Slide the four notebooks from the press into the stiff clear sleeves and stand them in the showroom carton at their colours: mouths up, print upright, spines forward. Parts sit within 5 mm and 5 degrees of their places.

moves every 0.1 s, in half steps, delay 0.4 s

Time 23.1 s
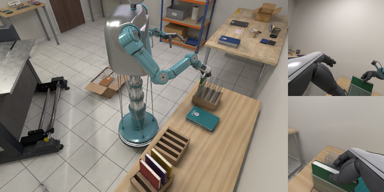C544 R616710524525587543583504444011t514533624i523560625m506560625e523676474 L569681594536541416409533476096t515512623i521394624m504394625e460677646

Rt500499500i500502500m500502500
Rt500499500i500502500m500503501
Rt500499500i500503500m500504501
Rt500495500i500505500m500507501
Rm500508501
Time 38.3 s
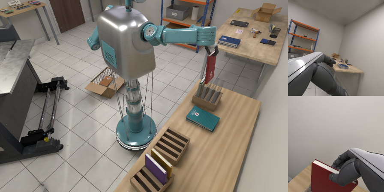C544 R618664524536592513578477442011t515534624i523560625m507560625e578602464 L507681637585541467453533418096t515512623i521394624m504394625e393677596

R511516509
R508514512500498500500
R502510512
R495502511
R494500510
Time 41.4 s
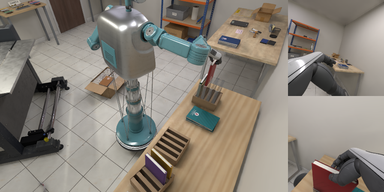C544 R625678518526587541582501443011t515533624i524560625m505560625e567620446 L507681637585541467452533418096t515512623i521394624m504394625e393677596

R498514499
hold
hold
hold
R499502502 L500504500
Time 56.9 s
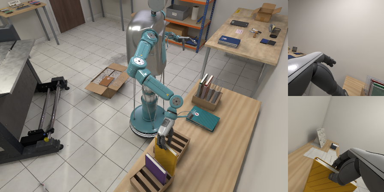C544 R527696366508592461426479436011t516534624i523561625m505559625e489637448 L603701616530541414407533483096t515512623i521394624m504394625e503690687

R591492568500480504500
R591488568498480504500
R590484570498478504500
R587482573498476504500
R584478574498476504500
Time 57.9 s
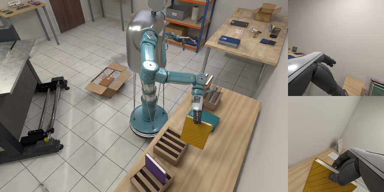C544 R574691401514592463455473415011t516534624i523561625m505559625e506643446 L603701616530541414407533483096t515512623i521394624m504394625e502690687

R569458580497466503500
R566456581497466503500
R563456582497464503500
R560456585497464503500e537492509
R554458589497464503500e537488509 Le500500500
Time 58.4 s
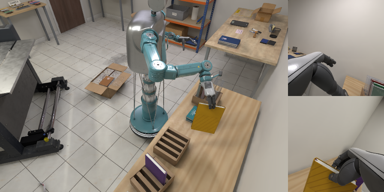C544 R595683421521592466480470407012t515533624i523560625m505559625e517643447 L603701616530541414407533483096t515512623i521394624m504394625e503690687

R550462594496464500500e540488512
R544468598496466500500e540492512 Le499506497
R541468601496466500500e545492516
R537474604497466503500e543494516
R534476607497466501500e547492522
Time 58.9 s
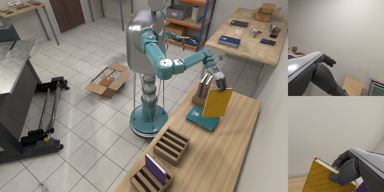C544 R611672443529591471512466407012t515533624i523560625m505559625e527642449 L603701616530541414407533483096t515512623i521394624m504394625e503689688

R529480607496468500500e545494521
R527480608496468500500e551496528
R524482609496468500500e551494530
R522484609496470498500e550492531
R520486610496470498500e553492539
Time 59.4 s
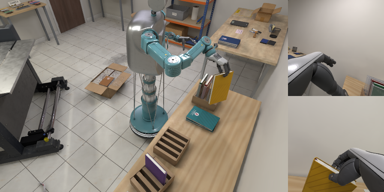C544 R621665470536591478540464416012t515533624i523560625m505559625e539640453 L603701616530541414407533483096t515512623i521394624m504394625e503690687

R520488610496470498500t499524491i499491497m500487493e552494541
R519488607496470498500e548490541
R518490598496474498500
R511498583496478498500
R504512564494484498500
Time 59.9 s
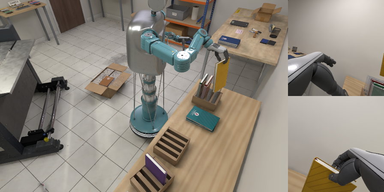C544 R628662499541590485561460431012t515533624i523560625m505560625e552639461 L603701616530541414407533483096t515512623i521394624m504394625e502690687

R498520542493492497500
R495518522493498497500
R495512507494500498500
R497504501
hold
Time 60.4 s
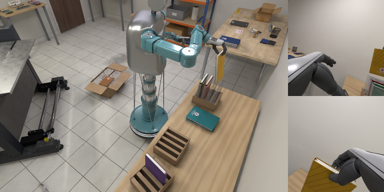C544 R631662521545589489572457446012t515533624i524560625m506560625e563638472 L603701616530541414407533483096t515512623i521394624m504394625e503689688

hold
R496498498
R493498495501500503500
R489500491502500505500
R486500488502500505500
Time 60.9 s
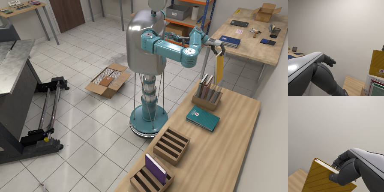C544 R631664523546588487572454448012t515533624i524560625m506560625e565640474 L603701616530541414407533483096t515512623i521394624m504394625e503689688

R487498490
R492498494501500503500
R496508498
R497516501e499502497
R497520503e500504500
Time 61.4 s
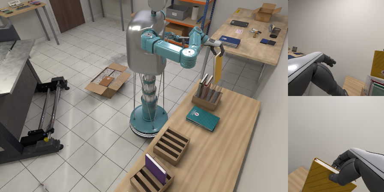C544 R628665521544589488573457447012t515533624i524560625m506560625e564640472 L603701616530541414407533483096t515512623i521394624m504394625e503689688

R496516505e502506501
R494510508e503506503
R494506510e506506507
R495500513e507500505
R495502513e508500508
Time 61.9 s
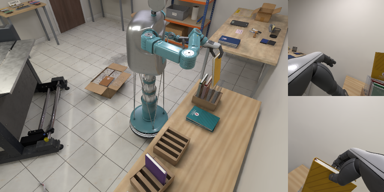C544 R627668521543590489574459447012t514533624i524560625m506560625e563641471 L603701616530541414407533483096t515512623i521394624m504394625e503690687

R497498514e509498510
R498500514
R504506512500500500500
R510506508502500501500
R508504506
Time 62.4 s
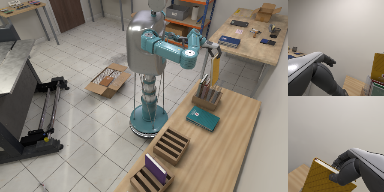C544 R626670524543590489574459447012t514533624i524560625m506560625e564642472 L603701616530541414407533483096t515512623i521394624m504394625e502690687

hold
hold
R498498499
Rt501524490m500486492
R504500491506500502500
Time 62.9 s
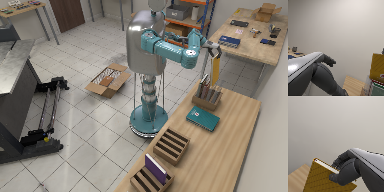C544 R628671526542590490574459446012t514533624i524560625m506559625e566643475 L603701616530541414407533483096t515512623i521394624m504394625e502690687

R514502476514500503500
R523506460521500507500
R522512451526498506500
R518518451524500504500
R514524456521500502500
R511532463516500502500e466512473
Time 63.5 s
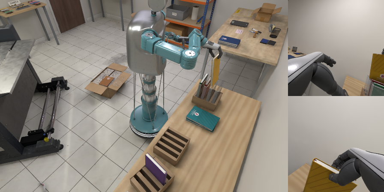C544 R629671524541591494574463444012t515533624i524560625m508559625e564643473 L603701616530541414407533483096t515512623i521394624m504394625e502690687

R507540473513500501500e472514480
R502550484506502500500e484520491
R500562494e492528499
R500572500e493534501
R500584500e494538504
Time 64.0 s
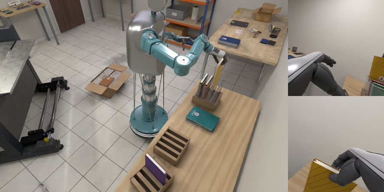C544 R633677513537592513576478439011t515533624i524560625m508560625e554647463 L603701616530541414407533483096t515512623i521394624m504394625e502690687

R500588500e493540506
R498586499t501524491e494540508
R498574499e494534508
R500564500e496532509
R500550500e497522507
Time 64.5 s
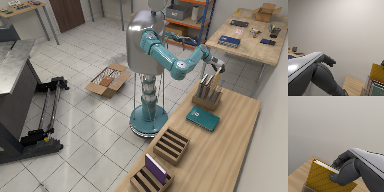C544 R634695511536592515576480438012t515533624i524560625m508560625e551655462 L603701616530541414407533483096t515512623i521394624m504394625e502690687

R500538500
R500524500t501512497i499496499m498492497
R500516500500500500500t500501500i500499500m500499500
Rt500499500i500501500m500501500
Rt500499500i500502500m501502500
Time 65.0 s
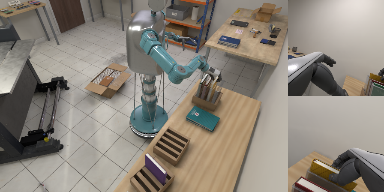C544 R634714511536592515576480438012t515533624i524560625m508560625e550663465 L603701616530541414407533483096t515512623i521394624m504394625e502690687

Rt500499499i500503499m500502499
R498500499t500498499i500503500m500502499
Rt500496499i500504500m500505499
Rt500496500m499504500
Rm499503501
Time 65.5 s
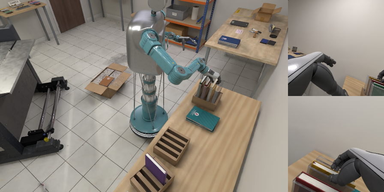C544 R634718511537592515576480438016t515531625i524561625m508562625e549665465 L603701616530541414407533483096t515512623i521394624m504394625e503689688

hold
R500494500
R500482500
R500466496
R498450490500502500500
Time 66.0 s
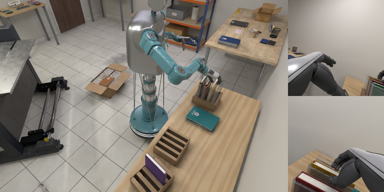C544 R634718511537592515576480438024t515527624i524566625m507567625e549665465 L603701616530541414407533483096t515512623i521394624m504394625e503690688

R489452474502506501500
R474468453502512501500e471476471
R460484429504518502500e453478461
R451494415504524500500e441484460
R448498407504526500500e434484462
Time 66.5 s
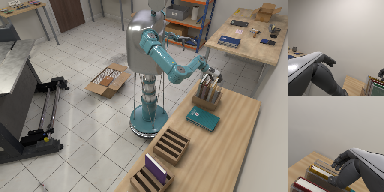C544 R633711510537592515575480437025t515526624i524566625m507567625e549662464 L603701616530541414407533483096t515512623i521394624m504394625e503690688

R446500406504524500500e430480465
R444500405504524502500e429478468
R444500405504526502500e429476473
R445500408503526499500e433476479
R445500408503526499500
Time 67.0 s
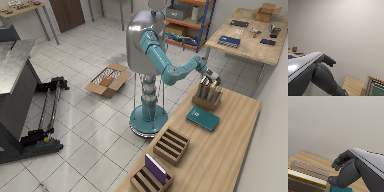C544 R623706492539591511564482425025t515526624i524566625m507567625e536657455 L603701616530541414407533483096t515512623i521394624m504394625e503690687

R445498408504524500500
R445498408504524500500
R441500407503526499500
R440500408503528499500
R437498411503526499500
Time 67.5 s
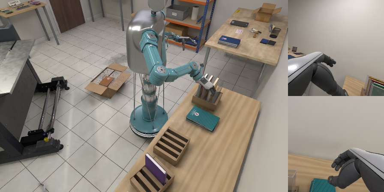C544 R608706467541591505545485412025t515526624i524566625m507567625e517651448 L603701616530541414407533483096t515512623i521394624m504394625e503690687

R436498415503526499500
R434500414503526499500
R434500414503528497500
R433498416503528497500
R433498416503526497500
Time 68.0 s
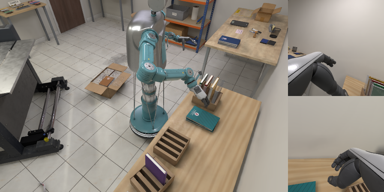C544 R593706443543590499523488404025t515526624i524566625m507567625e501643446 L603701616530541414407533483096t515512623i521394624m504394625e502690687

R433498416503526497500e461484510
R434500414503528497500
R433500416503528499500
R430500417503526499500
R430498419502526496500
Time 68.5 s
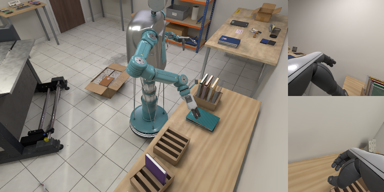C544 R575706421544589491499491400025t515526624i524566625m507567625e488635448 L603701616530541414407533483096t515512623i521394624m504394625e503690687

R427498420502528496500
R426498422502528496500
R424498423502528496500
R423500425502528496500
R422500427502528496500
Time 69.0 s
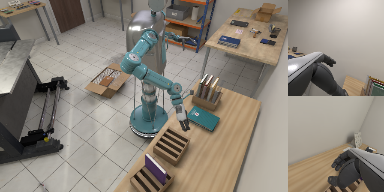C544 R557705399543589483475494403025t515526624i524566625m507567625e481632451 L603701616530541414407533483096t515512623i521394624m504394625e502690687

R422498427502528496500
R422498427501528498500
R422500427499528497500
R423500425500528496500
R431508432500526496500
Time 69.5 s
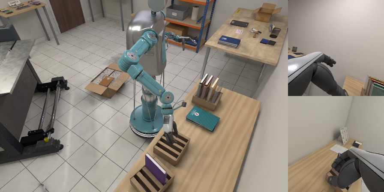C544 R537705378541588474452497413025t515526624i524566625m507567625e479630452 L603701616530541414407533483096t515512623i521394624m504394625e502690687

R441520443499522497500
R461530462500514500500
R482530482500508500500
R495522496
hold
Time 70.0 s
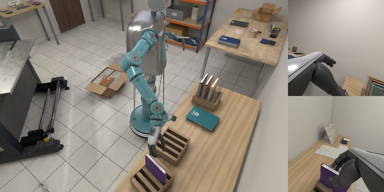C544 R517705359537586465432500427025t515526624i524566625m507567625e482633450 L603701616530541414407533483096t515512623i521394624m504394625e502690687

R500502500
hold
hold
R500510500
R500520500
